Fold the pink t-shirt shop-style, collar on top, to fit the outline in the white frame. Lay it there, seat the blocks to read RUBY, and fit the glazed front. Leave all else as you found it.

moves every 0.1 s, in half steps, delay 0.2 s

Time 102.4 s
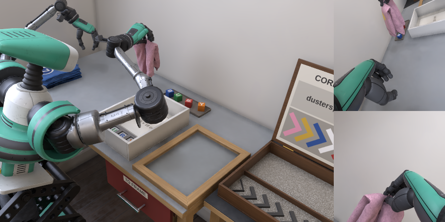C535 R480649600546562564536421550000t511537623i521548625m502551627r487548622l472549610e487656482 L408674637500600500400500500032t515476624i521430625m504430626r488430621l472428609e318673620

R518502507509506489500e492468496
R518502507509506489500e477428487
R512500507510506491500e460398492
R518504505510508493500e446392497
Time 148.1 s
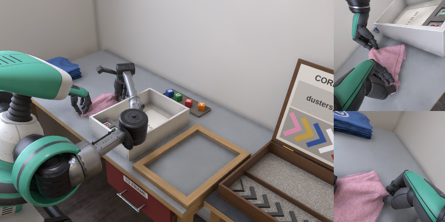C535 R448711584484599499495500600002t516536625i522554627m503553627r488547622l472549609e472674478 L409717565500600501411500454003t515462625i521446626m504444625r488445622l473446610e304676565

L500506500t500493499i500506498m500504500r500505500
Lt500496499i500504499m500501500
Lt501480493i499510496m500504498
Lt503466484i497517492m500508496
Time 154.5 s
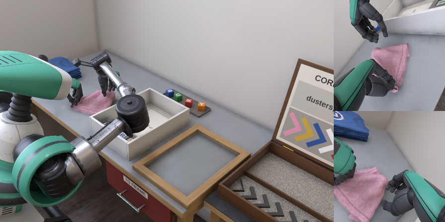C535 R436699573497600501513499599028t515525624i521568625m504568625r488568622l472571609e474658473 L398714578500600500405500469000t514458624i521448626m505449624r488453622l473451610e293669555

R486510459498500498500
R486512463
R488512467500500496500
R488514471
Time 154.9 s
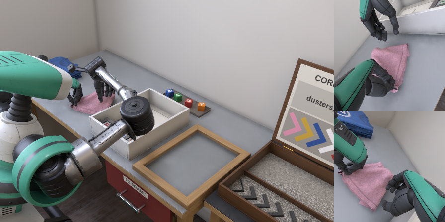C535 R433701565498600501513500599028t515525624i521568625m504568625r488568622l472571609e477657469 L398714578500600500405500469000t514458624i521448626m505449624r488453622l473451610e293670555

R491512474
R493508484
hold
hold
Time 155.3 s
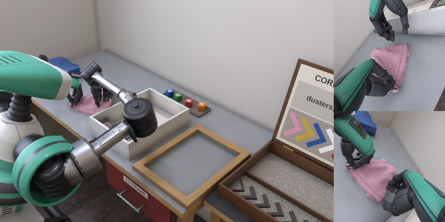C535 R432704560500600501513499599028t515525624i521568625m504568625r488568622l472571609e479657467 L398714578500600500405500469000t514458624i521448626m505449624r488453622l473451610e293670555

R500500500
hold
R500504500
R502510500
R502516502
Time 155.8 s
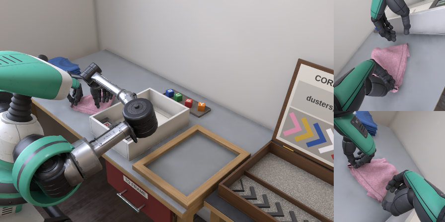C535 R432704560500600500513500599028t515525624i521568625m504568625r488568622l472571609e479657467 L398714578500600500405500469000t514458624i521448626m505449624r488453622l473451610e293670555

R502520502500502500500
R502524504500504500500
R502528502
R502528502500502498500
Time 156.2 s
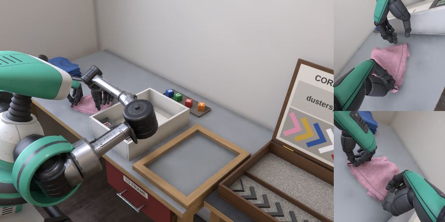C535 R432708560500600500515500599028t515525624i521568625m504568625r488568622l472571609e479659467 L398714578500600500405500469000t514458624i521448626m505449624r488453622l473451610e293670555

R504526502500504498500
R502522502
R502520502500502500500
R502514502
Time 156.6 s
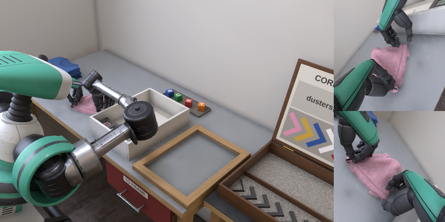C535 R433714561501600500517500599028t515525624i521568625m504568625r488568622l472571609e479661468 L398714578500600500405500469000t514458624i521448626m505449624r488453622l473451610e293670555

hold
R500500500
hold
hold
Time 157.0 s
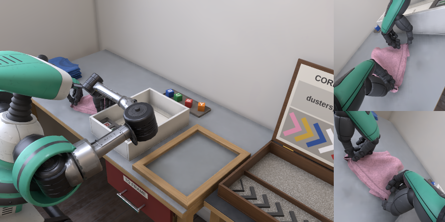C535 R433715561500600500517500599028t515525624i521568625m504568625r488568622l472571609e479662468 L398714578500600500405500469000t514458624i521448626m505449624r488453622l473451610e293670555

R500500500
R500502500
R500504500
R500504500
R500506500
R500506500
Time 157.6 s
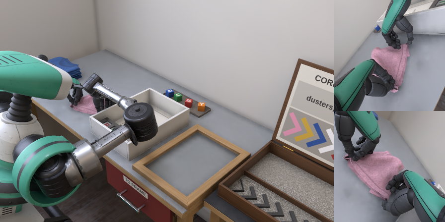C535 R433716561500600500517500599028t515525624i521568625m504568625r488568622l472571609e479662468 L398714578500600500405500469000t514458624i521448626m505449624r488453622l473451610e293670555

R500506498
R500504498
R500504500
R500506500
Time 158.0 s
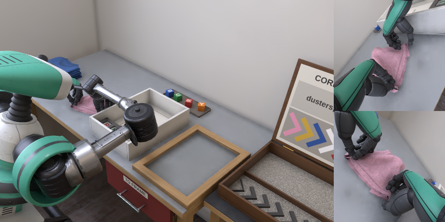C535 R433717561500600500517500599028t515525624i521568625m504568625r488568622l472571609e479663468 L398714578500600500405500469000t514458624i521448626m505449624r488453622l473451610e293670555

hold
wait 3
Rt500504500i500496500m500496500r500494500l500495500
hold
Rt500504500i500496500m500496500r500494500l500495500
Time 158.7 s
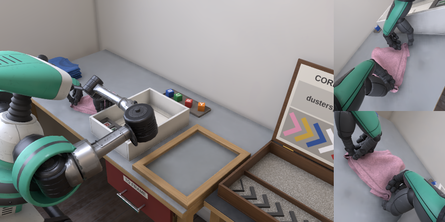C535 R433718561500600500517499599028t515525624i521567625m504568625r488568622l472571609e479663468 L398714578500600500405500469000t514458624i521448626m505449624r488453622l473451610e293670555

Rt500504500i500496500m500496500r500494500l500494500
Ri500496500m500496500r500494500l500494500
Rt500504500i500495500m500496500r500494500l500494500
R500506498t500504500i500495500m500495500r500494500l500494500
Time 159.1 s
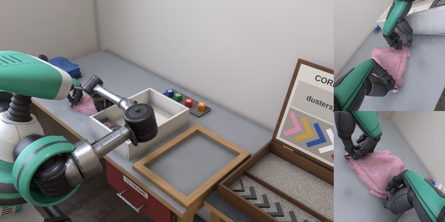C535 R433718561500600501517499599017t515531624i521563625m504563625r488559622l472563610e479663468 L398714578500600500405500469000t514458624i521448626m505449624r488453622l473451610e293670555

Rt500504500i500495500m500495500r500494500l500494500
Rt500504500i500494500m500495500r500494499l501494500
R500506498t500504500i500494500m500495500r500494499l501494500
Rt500504500i500493499m500495500l500495499
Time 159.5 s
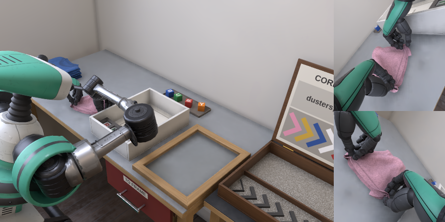C535 R433718561500600501517499599008t515535624i521558626m504557625r487552622l472555610e479663468 L398714578500600500405500469000t514458624i521448626m505449624r488453622l473451610e293669555

R500506498t500505500i500493499m500495500
Rt500506500i500495499m500495500
R500504498t500507500i500498499m500494500
Ri500496499m500498499
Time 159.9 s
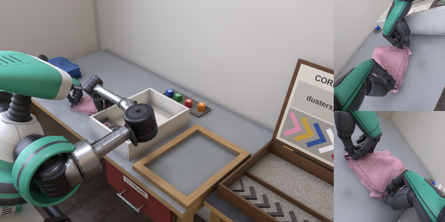C535 R433717561500600501517499599000t515537625i521553626m504551626r487547621l472549609e479663468 L398714578500600500405500469000t514458624i521448626m505449624r488453622l473451610e293670555

R500506498t502520493i499487496m501494497
Rt504534484i498479492m501490494
Rt506542476i496475488m502486493
R500504500i497475488
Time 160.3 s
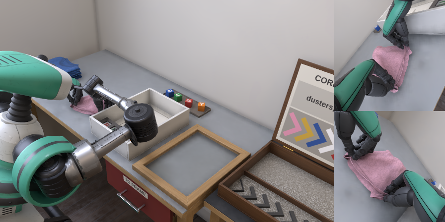C535 R433717561500600500517500599000t514539626i522552626m504551626r487547621l472549609e479663468 L398714578500600500405500469000t514458624i521448626m505449624r488453622l473451610e293670555

R500504500498502500500t507542476
hold
hold
hold
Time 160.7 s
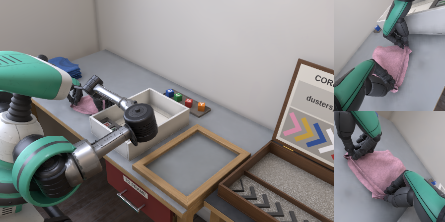C535 R433718561500600500518500598000t513540625i521551626m502549626r487547621l472549609e479663469 L398714578500600500405500469000t514458624i521448626m505449624r488453622l473451610e293670555

R500506498
hold
hold
R500504500
hold
R500506498
hold
hold
R500504500
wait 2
R500498498 L500492502
R500490500 L502486504
R500482502 L504480506
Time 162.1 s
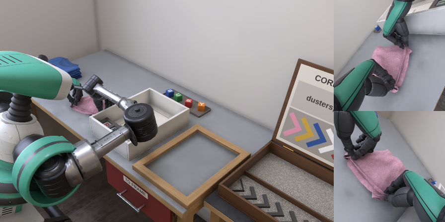C535 R433718561500600500518500598000t513540625i521551626m502549626r487547621l472549609e479663469 L398714578500600500405500469000t514458624i521448626m505449624r488453622l473451610e293670555

R500476502 L504478506
R500474502 L504474508
R500472502 L504474508500498500500
R502472504t507541477 L506474508
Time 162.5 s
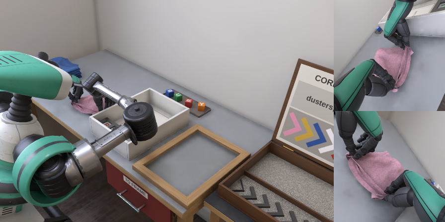C535 R433714561500600500518500598000t513541625i521551626m502549626r487547621l472549609e479661469 L399710579500600500405500469000t514458624i521448626m505449624r488453622l473451610e294670556

R502470506 L507474510500498500500
R502468508 L509472512500496500500
R505468510 L509468514
R507468512 L511468515500496500500
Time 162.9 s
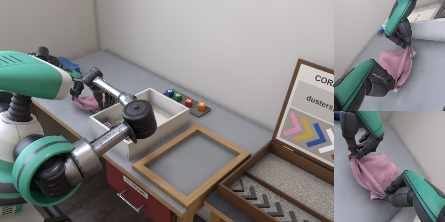C535 R434708562500600500518500598000t513541625i522551626m502549626r487547621l472549609e478659469 L400704581500600500405500468000t514458624i521448626m505449624r488453622l473451610e296671558

R509466514 L513468517
R509466514 L513468517500496502500
R511466515 L513468517
R513468517 L513470519500496500500
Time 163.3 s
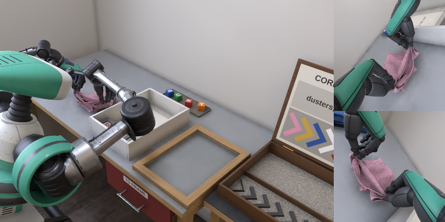C535 R435702565500600499518501598000t513541625i522551626m502549626r487547621l472549609e477657470 L402698584500600500406500465000t514458624i521448626m505449624r488453622l473451610e301673562

R513468519 L513472519500496500500
R513470521 L515474521502496500500
R513472521 L515474521502496500500
R513474521 L515476523500496500500
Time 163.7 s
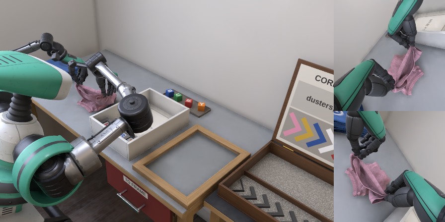C535 R438695569500600499518501598000t513541625i522551626m502549626r487547621l472549609e474655471 L405692588500600499407500463000t514458624i521448626m505449624r488453622l473451610e306675567

R513476521 L515476523500496500500
R513478523 L517478523
R513478523 L517480523502498500500
R515478523 L515482525500496500500
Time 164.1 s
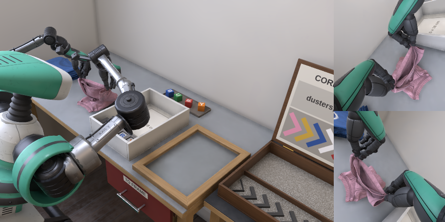C535 R440690573500600500518500598000t513541625i522551626m502549626r487547621l472549609e473654473 L408688593500600499408500460000t514458624i521448626m505449624r488453622l473451610e311676569

R513480523 L515482525
R513484523 L515482525500496500500
R513486523 L515486523e527494511
R515486523 L515488523502498500500
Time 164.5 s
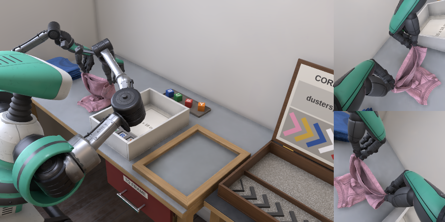C535 R443686578500600499518500598000t513541625i522551626m502549626r487547621l472549609e468653477 L411684598500600499409500458000t514458624i521448626m505449624r488453622l473451610e319677573

R513486523 L515488521502498500500
R513488521 L515490519
R511492519 L513490519500498500500
R511492517 L511492519500496500500
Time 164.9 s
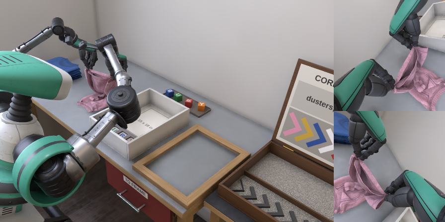C535 R446683583500600500518500598000t513541625i522551626m502549626r487547621l472549609e464653480 L414681603500600500410500457000t514458624i521448626m505449624r488453622l473451610e324676575

R507492516 L509492516
R505494510 L506496508
L502498502
hold
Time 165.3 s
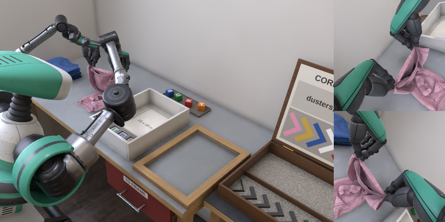C535 R448682587500600500518500598000t513541625i522551626m502549626r487547621l472549609e461653483 L417680607500600499411499455000t514458624i522448626m505449624r488453622l473451610e327676576

hold
R500500498500500502500
hold
hold
hold
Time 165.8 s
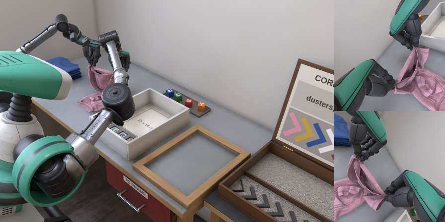C535 R448682587500600500518500598000t513541625i522551626m502549626r487547621l472549609e461653482 L417680607500600500411500455000t514458624i522448626m505449624r488453622l473451610e327676576

hold
R502500502502502498500 L502500504502502498500
R504500502502504498500 L506500508502504496500
R504500502504508500500 L511502509502504496500
R504502504504510500500 L512502509502504496500
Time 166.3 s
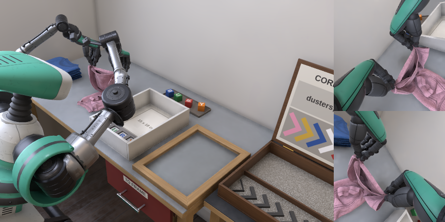C535 R449682587501600501519499598000t513541625i522551626m502549626r487547621l472549609e461653482 L417680607501600500410501457000t514458624i521448626m505449624r488453622l473451610e327676576

R506502504506512498500 L513502511502506496500
R504502504506512498500 L513502513502506494500
R506502504506512498500 L513504513504508494500
R506502504506512498500 L515504513504508494500
